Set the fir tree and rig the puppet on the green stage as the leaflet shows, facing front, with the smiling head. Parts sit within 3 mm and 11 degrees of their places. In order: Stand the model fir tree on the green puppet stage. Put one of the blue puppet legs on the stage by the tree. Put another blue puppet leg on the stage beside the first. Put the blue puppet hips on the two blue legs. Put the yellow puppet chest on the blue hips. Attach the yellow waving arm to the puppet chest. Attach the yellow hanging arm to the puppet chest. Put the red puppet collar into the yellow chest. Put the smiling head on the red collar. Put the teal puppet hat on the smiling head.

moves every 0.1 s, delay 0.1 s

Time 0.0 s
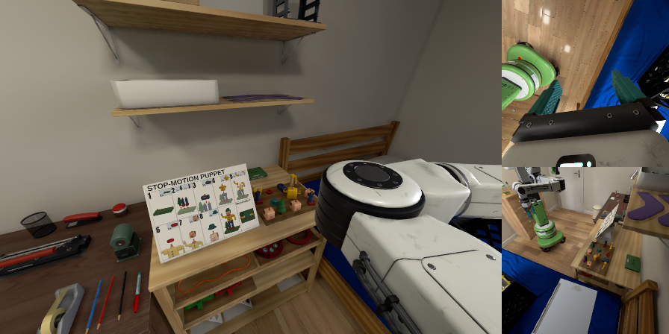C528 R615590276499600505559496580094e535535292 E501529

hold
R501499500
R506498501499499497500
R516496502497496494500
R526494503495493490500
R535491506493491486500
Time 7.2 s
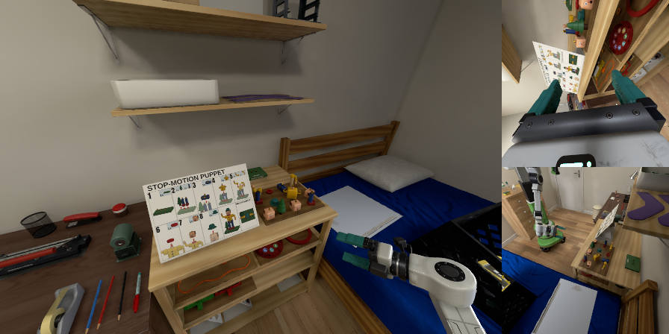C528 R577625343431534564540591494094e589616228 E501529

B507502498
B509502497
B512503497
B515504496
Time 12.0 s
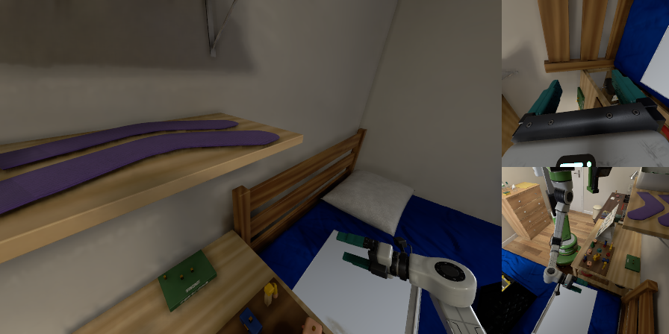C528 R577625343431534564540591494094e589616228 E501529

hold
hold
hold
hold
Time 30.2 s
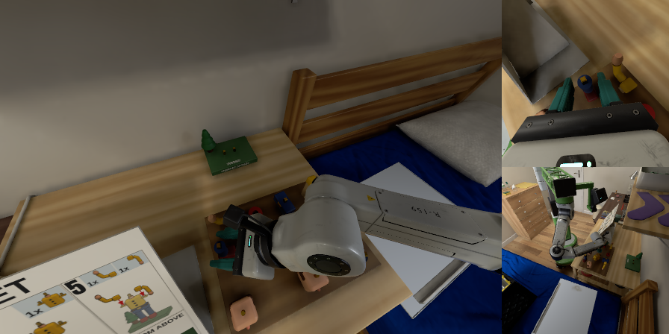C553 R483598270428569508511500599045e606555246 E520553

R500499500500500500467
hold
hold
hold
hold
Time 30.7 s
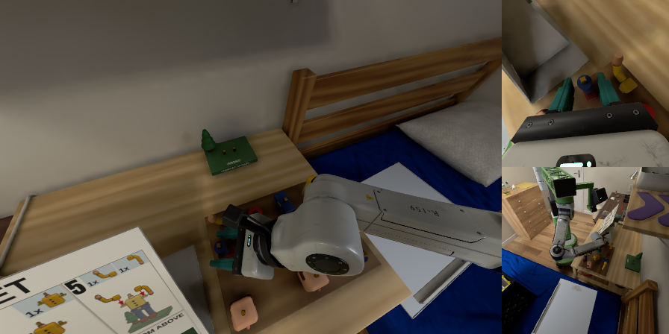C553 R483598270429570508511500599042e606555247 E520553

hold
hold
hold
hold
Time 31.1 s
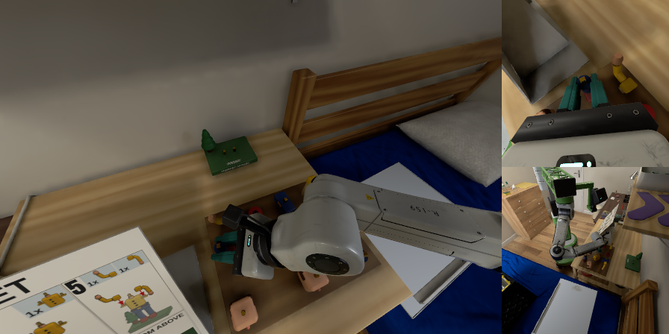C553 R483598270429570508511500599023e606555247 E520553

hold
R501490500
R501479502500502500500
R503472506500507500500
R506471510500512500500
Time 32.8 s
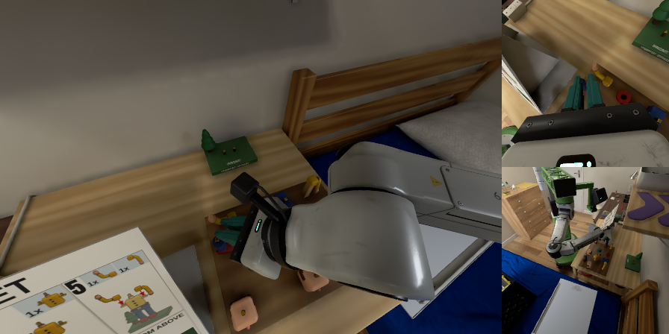C553 R488582275433570525535500594012e608544247 E520553

R498506494500494501500
R498505498
hold
hold
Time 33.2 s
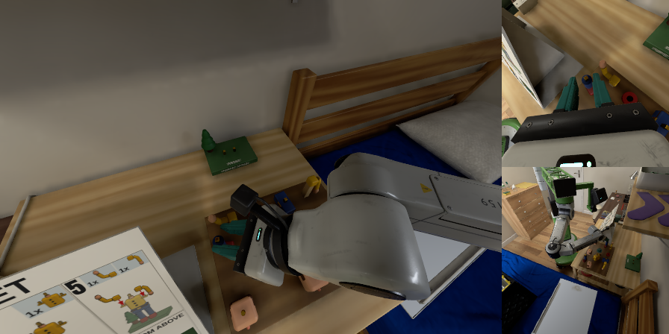C553 R487584272431569520528500596034e609546246 E520553

R500500500
hold
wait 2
R499503500500497500500
R497508501500495500500
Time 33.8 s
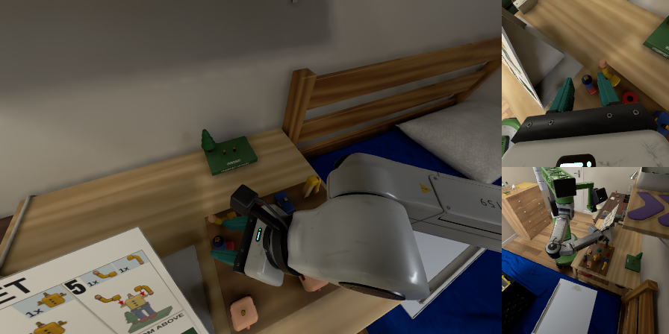C553 R487584272431569520528500596044e609546246 E520553

R494517502500494500500
R492523502501495500500
R492524502501497500500
R493520501
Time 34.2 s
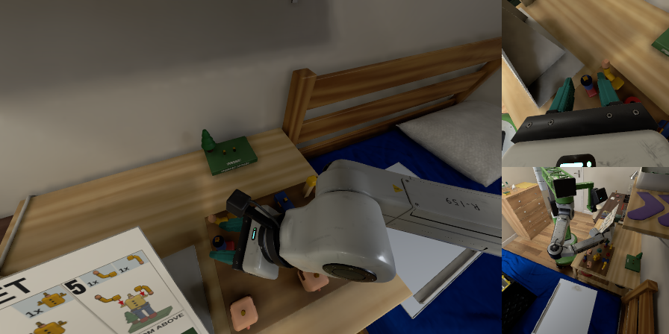C553 R485591273430569515521500598044e607550247 E520553

R494515501
R496511501
R498506501
hold
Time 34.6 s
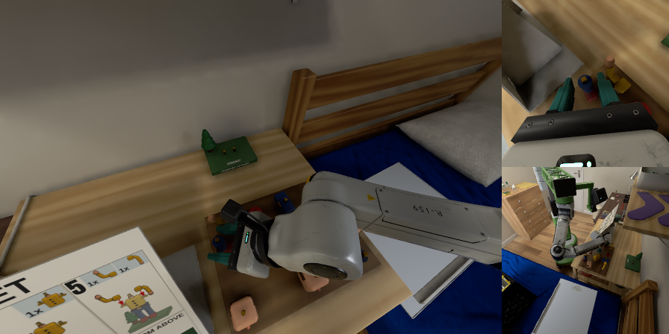C553 R482598273429569515520499598044e605554248 E520553

hold
R500499500500500500468
hold
hold
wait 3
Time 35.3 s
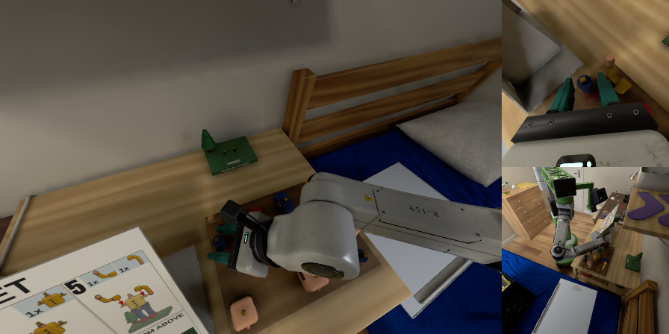C553 R482598273429569515520499598040e605554248 E520553

hold
hold
hold
hold
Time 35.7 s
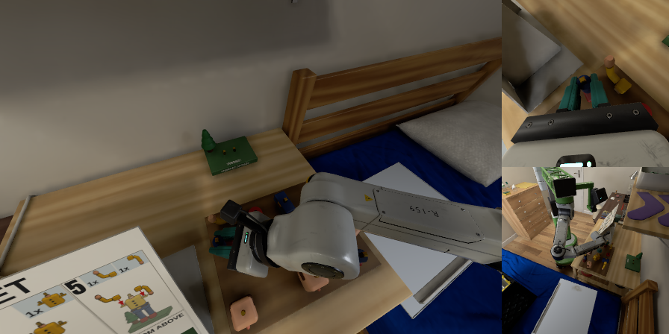C553 R482598273429569515520499598023e605554248 E520553

R501489500
R501477502500502500500
R504467506500507500500
R507463511500512500500
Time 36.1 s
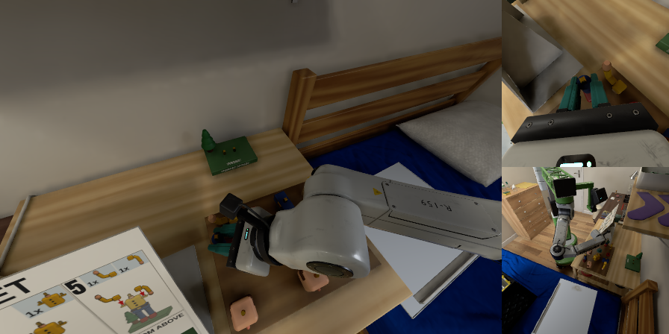C553 R483592274430569516522500597023e605552249 E520553

R510462515500516500500
R511464517500519500500
R510469522500520500500
R507475529500519500500
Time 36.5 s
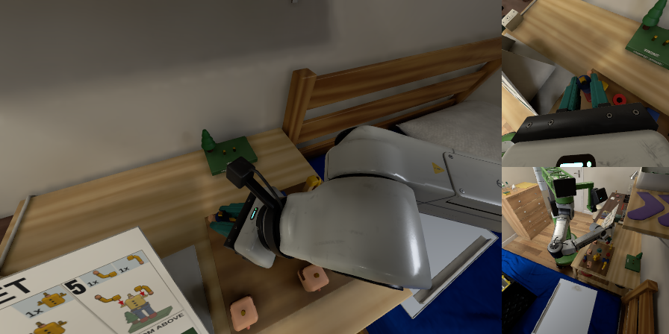C553 R487577280436569533545500589023e606543250 E520553

R504484538500519500500
R502491545500520500500e483489518
R499496549501520500500
R498498552501519499500
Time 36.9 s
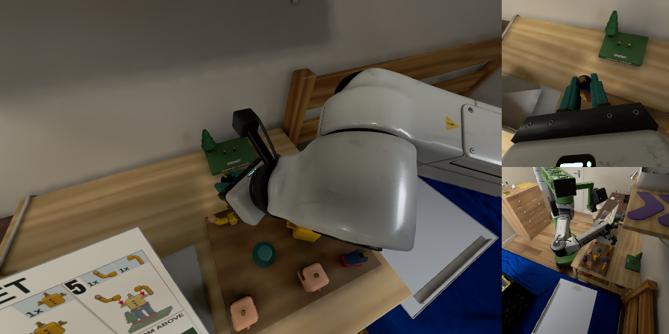C553 R489571297447570549568500573023e602538255 E520553

R498501553500519499500
R498504553500519500500
R498509553501520500500
R499514553501520499500
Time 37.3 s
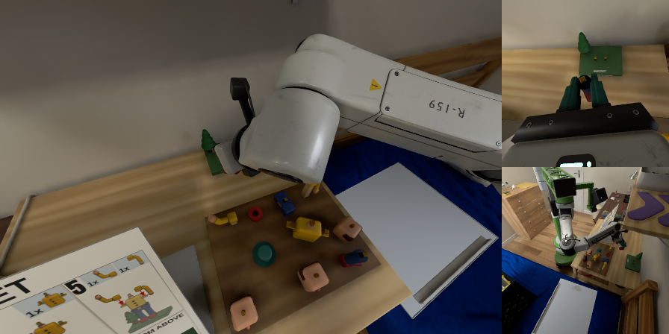C553 R488572320463570561586500552023e592536264 E520553

R499520552501519499500
R499524551500518500500
R498526548500517500500
R498525543501516499500
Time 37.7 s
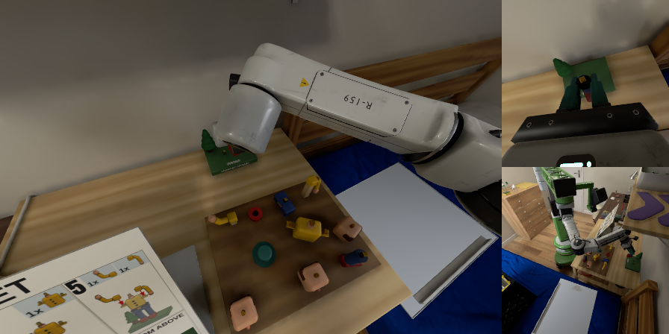C553 R488579339479570568596500529023e578540272 E520553

R499523529501511499500
R500521514500505500500
R501513505500502500500
R500505501
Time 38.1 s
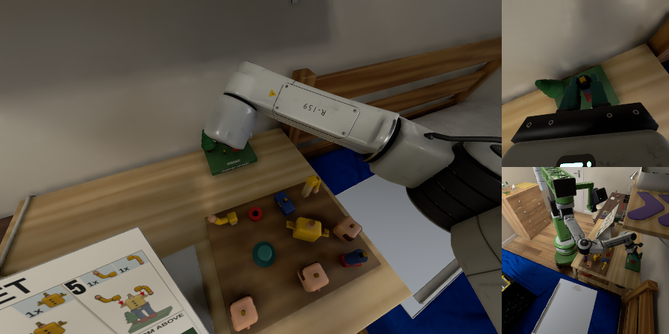C553 R487589352491570571599499513023e568545276 E520553

Re499497501
hold
hold
R500501499
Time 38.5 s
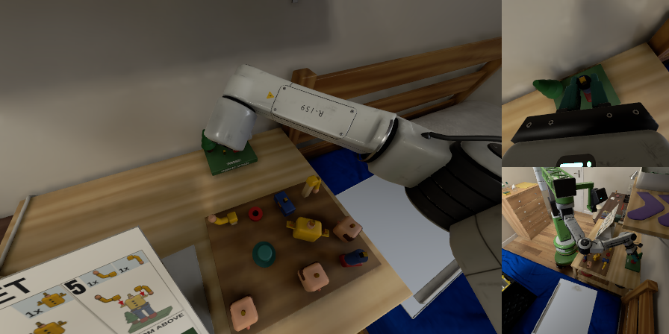C553 R487590352492570571599499512023e568544276 E520553

R499502499500501500500
R499503500500502500500
R499504500
R501505500
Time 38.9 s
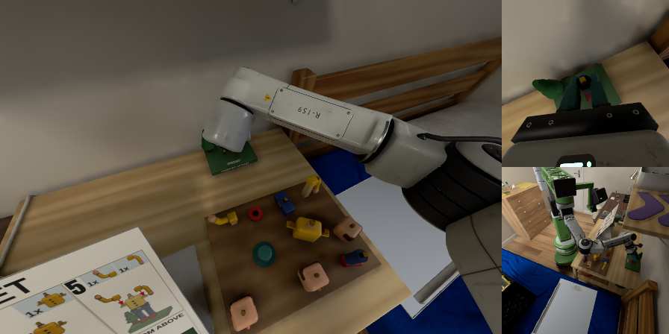C553 R487591352493570571599499511023e567545276 E520553

R501505500
R501504499
R500504499
R500505499
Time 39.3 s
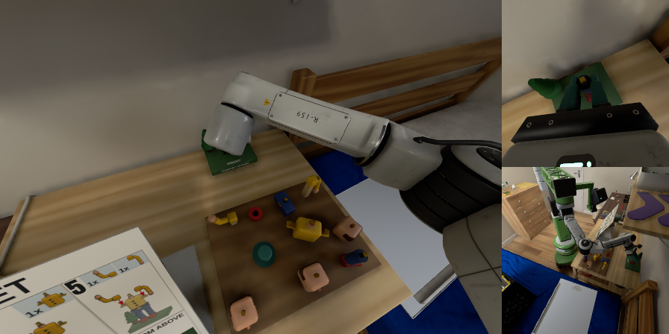C553 R487593352493569572599499511023e567546276 E520553

R500505500
R500503500
hold
hold
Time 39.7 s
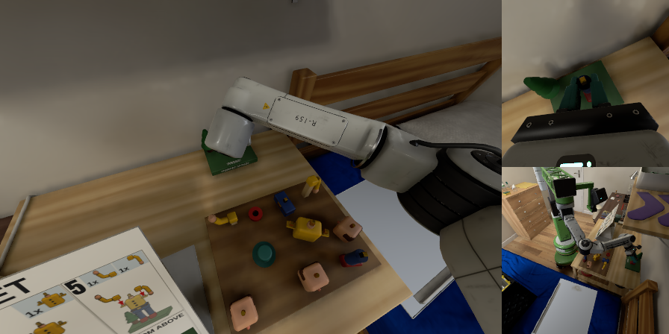C553 R487595352493570571599499511023e567547276 E520553

R500500499500500500516
hold
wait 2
R500499500
hold
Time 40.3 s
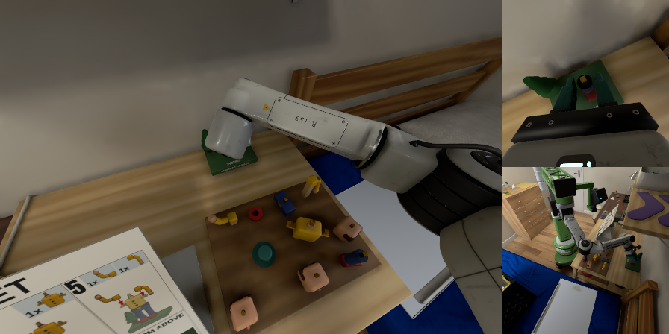C553 R487595352493570571599499511039e567547276 E520553

hold
hold
R501489496
R502478491
R504470487
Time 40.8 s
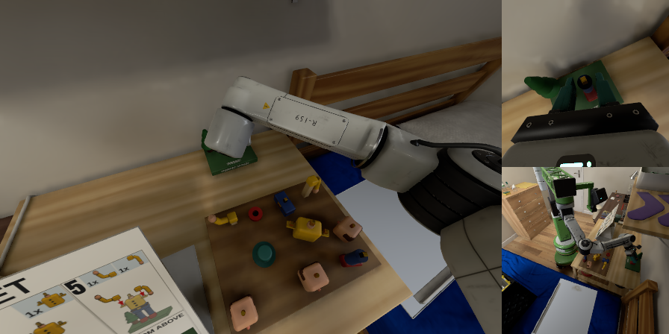C553 R487593351493570571599499511039e567546276 E520553

R507470482501499500500
R517477474503497500500
R528488466505496500500
R535496462505495501500
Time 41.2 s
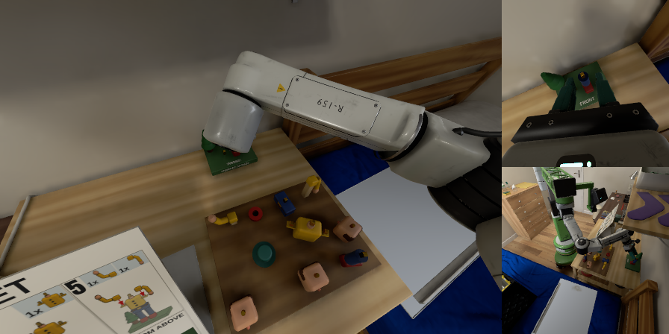C553 R491582344491568573599499513039e575541274 E520553

R537499461505494501500e551502468
R538501461503494501500e550501464
R538502460501494500503e548498461
R539502460498493500500
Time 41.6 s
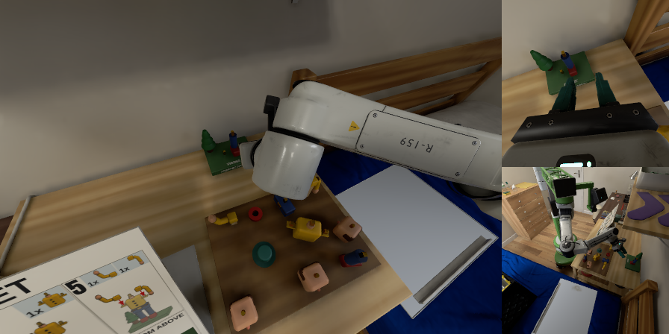C553 R506581327485563576598499520039e595542261 E520553

R539501461496493499500
R540501461496493499500
R539502461496493499500e540486444
R540502461495493499500e536481440
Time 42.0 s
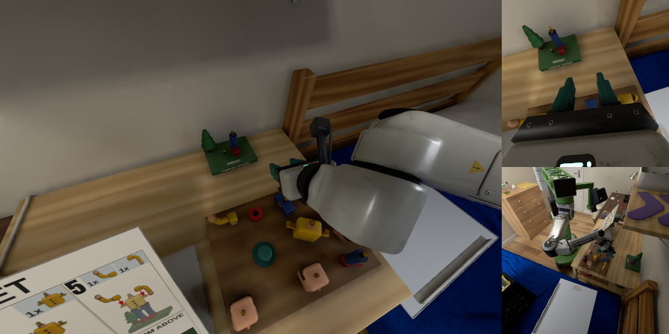C553 R522581311478565572595499530042e614540241 E520553

R540501460495493499503e530477436
R539501459495493498500e525472435
R537501457494493497500
R534501455492493497500
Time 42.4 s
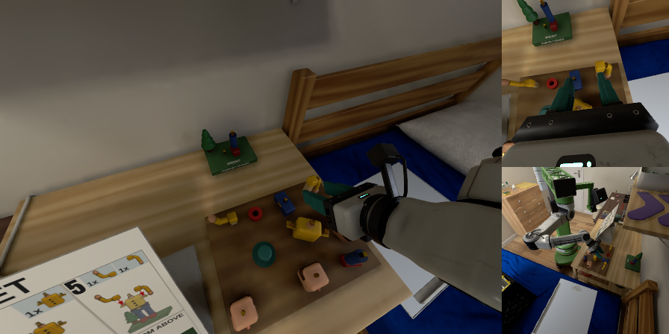C553 R539582294473570566592499539045e626530215 E520553

R532501453490493496500
R528501452489493495500
R524501455490494495500
R517504467492495496500
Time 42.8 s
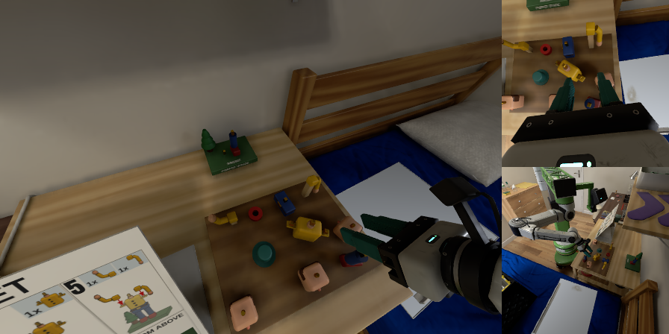C553 R552582274472580553588499548045e629515190 E520553

R510508481495497498500
R504507492
hold
hold
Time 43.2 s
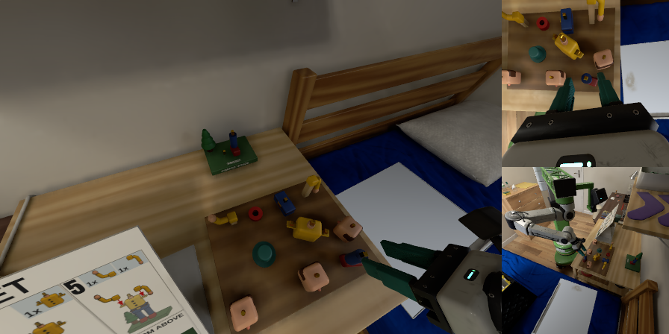C553 R557584264472584546586500552045e628511180 E520553

hold
R500509503499500499500e501502511
R499519505e503510516
R497526506e503518519
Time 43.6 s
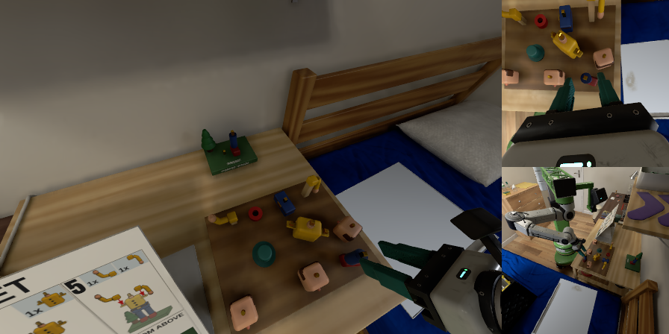C553 R556587265473585545585500552045e628512182 E520553

R496526505e503522516
R497522505
R498515503
R499508501
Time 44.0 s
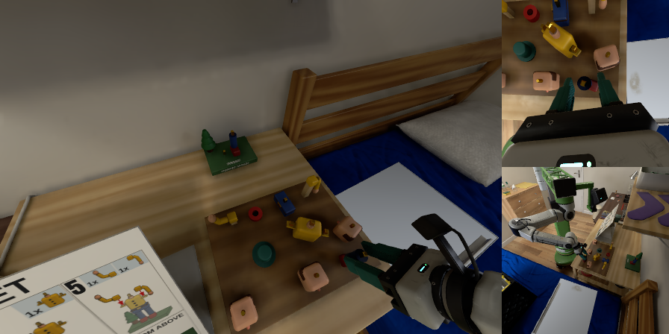C553 R555597267473585545585500552045e630520188 E520553

hold
hold
R500499500500499500468
hold
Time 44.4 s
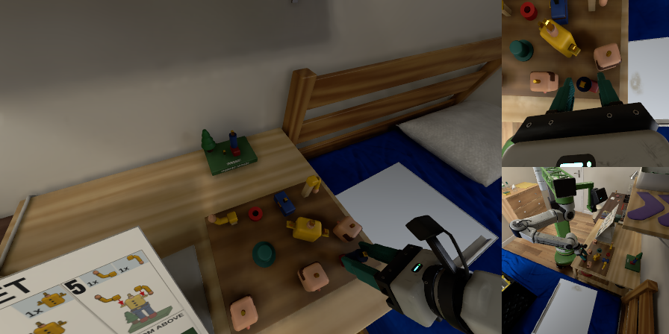C553 R555599267473585545585500552045e630522189 E520553

hold
hold
hold
hold
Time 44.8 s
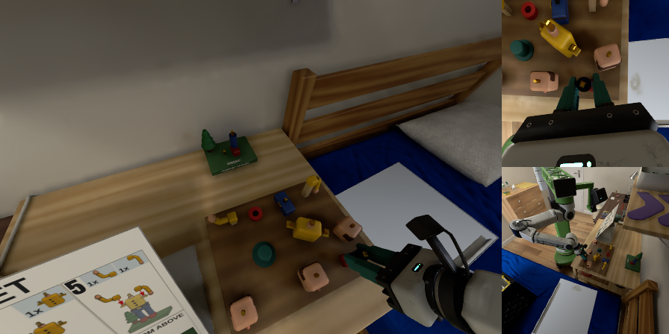C553 R555599267472585545585500553024e630522189 E520553

hold
hold
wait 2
R500489500
R499478502500501500500
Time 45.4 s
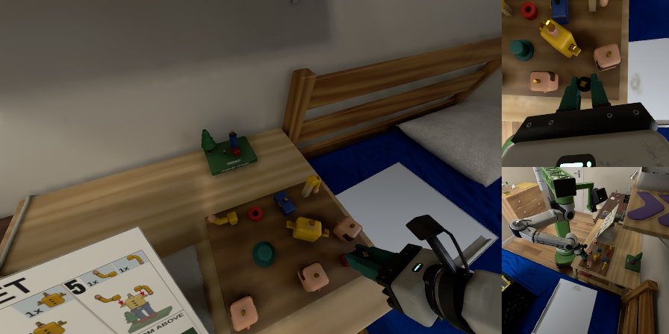C553 R555598267472585545585500553023e630522189 E520553

R496469506500504500500
R492467512500508500500
R486471519501513500500
R482479525501516500500
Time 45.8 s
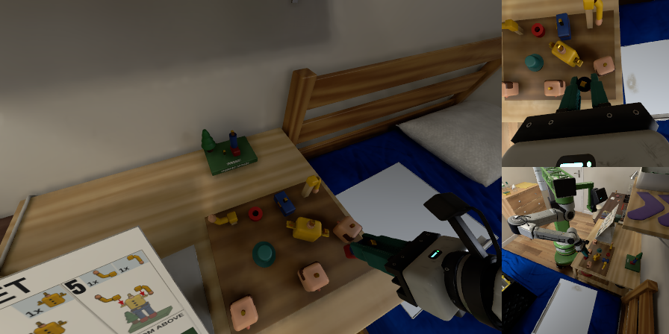C553 R553586271476585547589500545023e629514192 E520553

R481484528501518500500
R481485528501519500500
R479487528501519500500
R477489530501519500500
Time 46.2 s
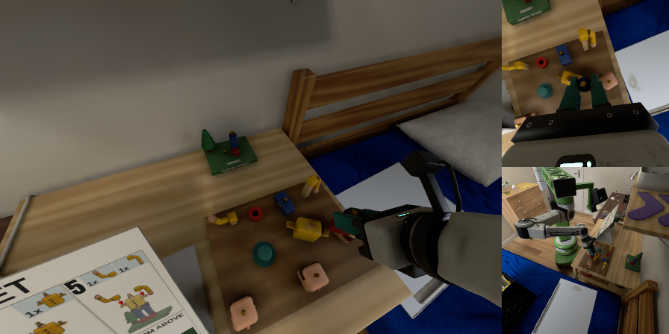C553 R545579282489585552598500521023e625512214 E520553

R472494532501519500500e466494568
R467499533500518500500e458497569
R463504534500517500500e452502566
R462507533500516500500
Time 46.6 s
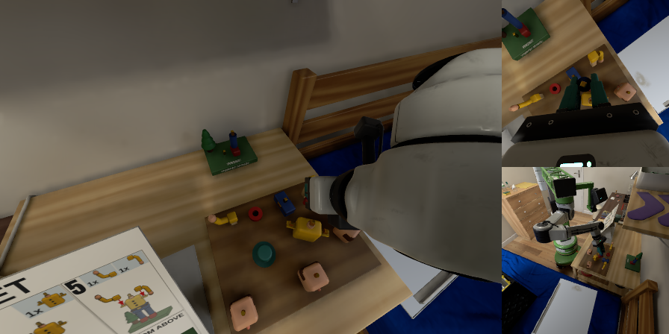C553 R533577296503585553600500494023e612510242 E520553

R461509532499515500500
R461509533499514500500
R460509533500514500500
R461508533500514500500
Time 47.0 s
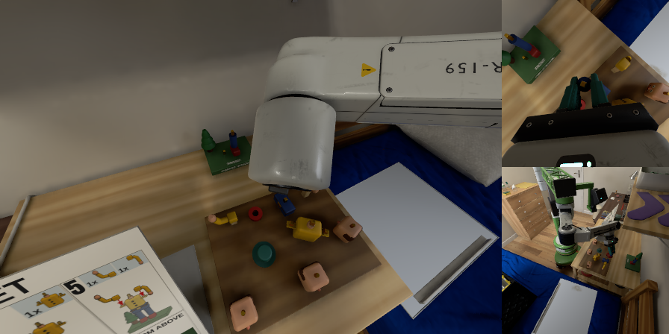C553 R516581310515585550596500473023e590514264 E520553

R461507533500514500500
R462505535500513500500
R463502537501511500500
R465499538501509501500
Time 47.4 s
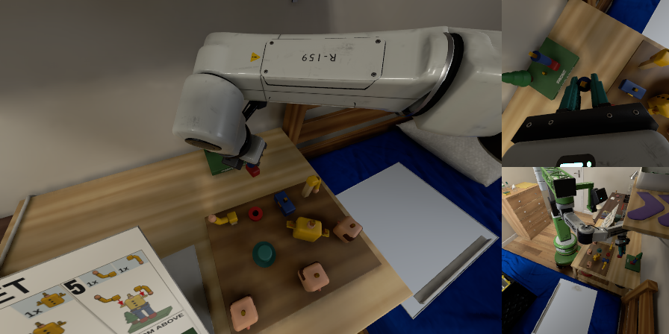C553 R500584325525586545589499454023e567519277 E520553

R466498539501508501500
R467498539501508500500
R469502536501507500500
R474506531501506500500
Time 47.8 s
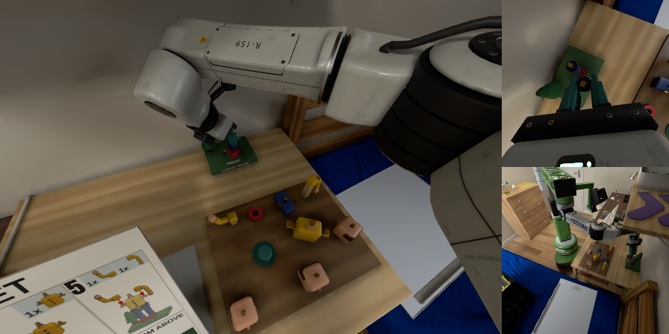C553 R486584341530585542582499443023e545522282 E520553

R485512520
R494516509501501500500
R499511503
hold
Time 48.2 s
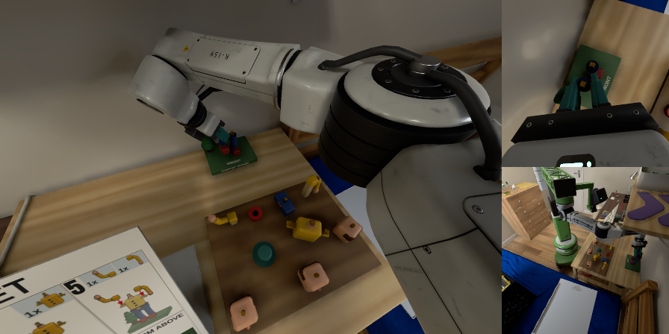C553 R480589348533585541579500439023e532526283 E520553

hold
R501500500
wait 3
R500501499
R499503499500499500500
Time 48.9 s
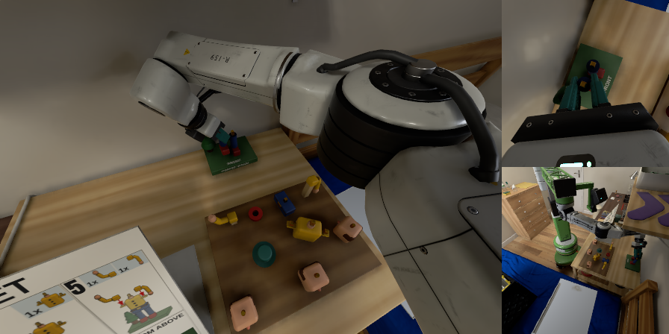C553 R480590348532585542579500439023e532527283 E520553

R499504499
R500504500
R500505500
R500505500
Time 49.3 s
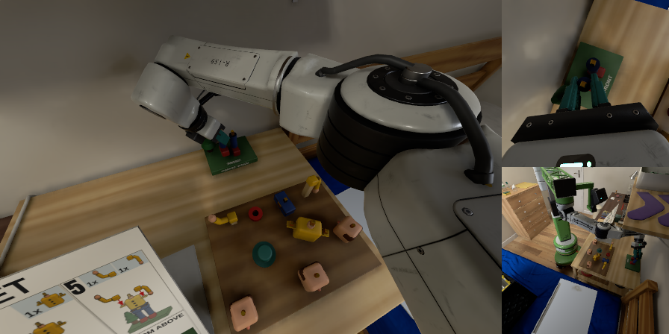C553 R480591348532585542580500440023e532527283 E520553

R500504500
R500504500
R500504500
R500504499
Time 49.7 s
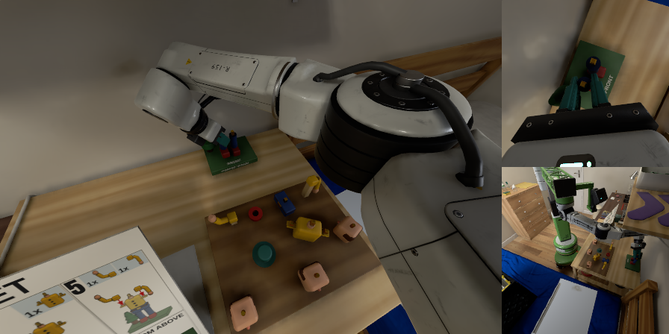C553 R480593348532585542580500440023e531529283 E520553

hold
R500501500
hold
hold
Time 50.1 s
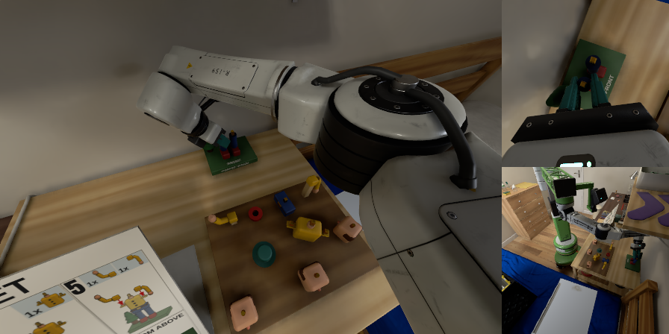C553 R480595348532585542580500440023e531529283 E520553

hold
R500499499500500500516
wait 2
R500500500
hold
R500500500
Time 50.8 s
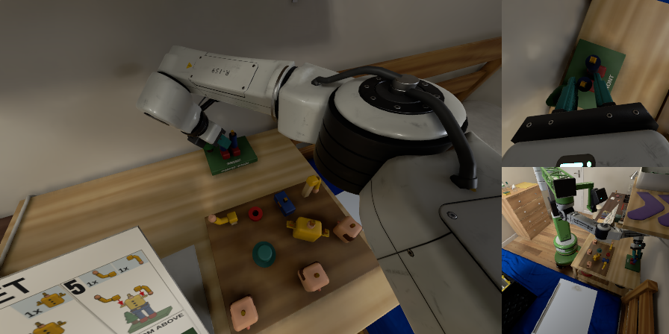C553 R480595348532585542580500440036e531529283 E520553

hold
hold
R499488497
R497477494
R498468488
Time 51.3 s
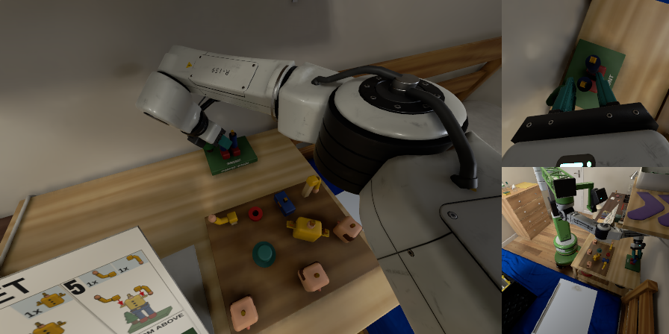C553 R480594347532585542580500440039e531528283 E520553

R501469481
R510478468500501501500
R520492457499502501512
R532504454498506501500
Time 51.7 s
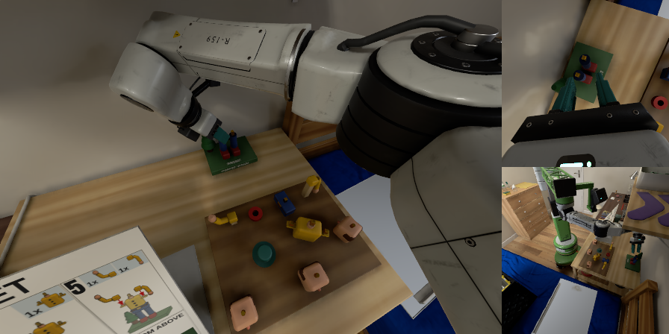C553 R480582339531585542580500440039e537521283 E520553

R539510457497511501525
R544514461497514502500
R546515463496515503534e540497492
R547516464496516503500e540497490
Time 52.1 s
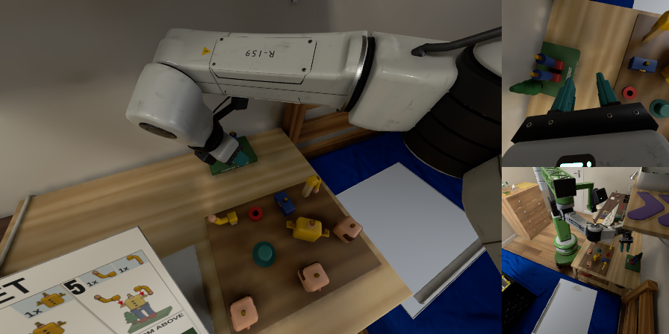C553 R495585321534587536571501430046e555521281 E520553

R547515466496517504519e541505488
R546517467497517504500e544510485
R543516471497516504500e540510484
R532516480498512502500e530511487
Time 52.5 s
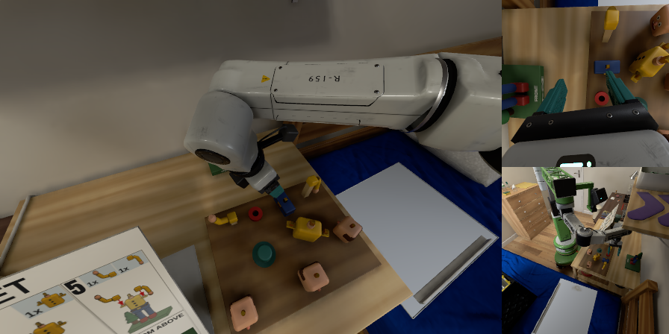C553 R515591307536590524553501415074e572522275 E520553

R520515489498507501500
R509510495
R503503498
R500500499500501500500
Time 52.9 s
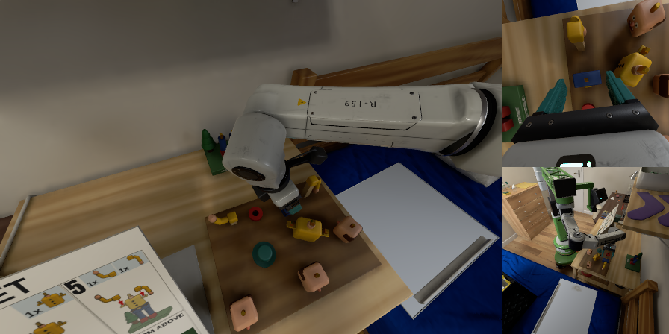C553 R524597301536591518543500410074e581526271 E520553

hold
hold
R501507501
R502514501
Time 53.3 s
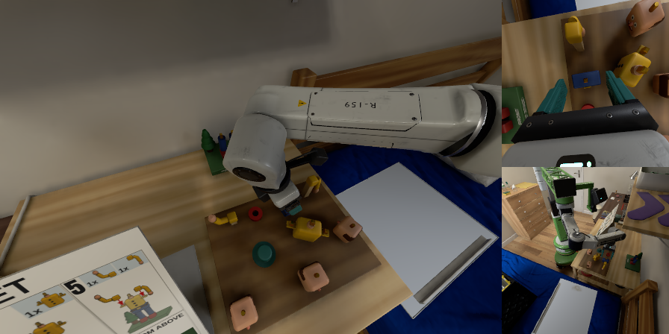C553 R524597301537591517542500409074e581526272 E520553

R503519502
R503518502
R503515501
R502512500
